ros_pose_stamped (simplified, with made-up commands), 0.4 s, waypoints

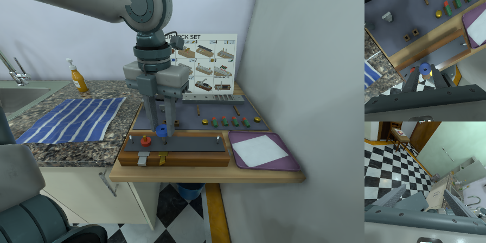R -146 -1 443, -37 78 -51, 60 62 52, 128. L 372 191 97, 0 0 -100, 0 -100 0, 38. Base. Head 22 39. Camera 132 34 349, 72 30 -63, 38 -92 0
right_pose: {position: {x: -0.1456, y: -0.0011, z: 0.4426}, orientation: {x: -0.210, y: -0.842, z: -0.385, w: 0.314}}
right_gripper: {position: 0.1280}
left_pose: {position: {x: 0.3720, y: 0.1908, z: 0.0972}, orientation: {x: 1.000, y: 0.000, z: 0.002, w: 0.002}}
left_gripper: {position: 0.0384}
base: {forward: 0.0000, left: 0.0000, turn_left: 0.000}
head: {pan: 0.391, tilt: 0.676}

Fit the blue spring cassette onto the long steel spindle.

right_pose: {position: {x: -0.1455, y: -0.0013, z: 0.4425}, orientation: {x: -0.210, y: -0.842, z: -0.386, w: 0.314}}
left_pose: {position: {x: 0.3717, y: 0.1917, z: 0.0929}, orientation: {x: 1.000, y: 0.000, z: 0.000, w: -0.002}}
left_gripper: {position: 0.0267}
